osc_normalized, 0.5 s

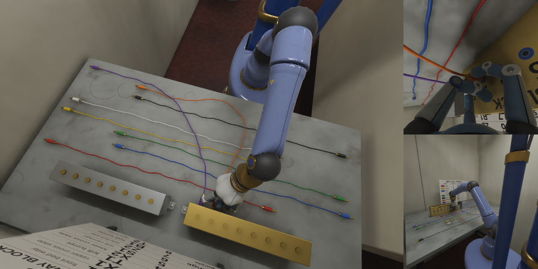R 683 -49 46, 39 -28 -88, 92 11 38, 20, tips 0 29 101, 14 2 129, -11 1 129. Base. Camera 706 -96 676, -34 -9 -94, -30 95 2

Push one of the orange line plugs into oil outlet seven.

[0.000, 0.000, 0.000, 0.000, 0.000, 0.000, 0.53, 0.000, 0.000, 0.000, 0.083, 0.056, 0.050, -0.105, 0.065, 0.062, 0.000, 0.000, 0.000]
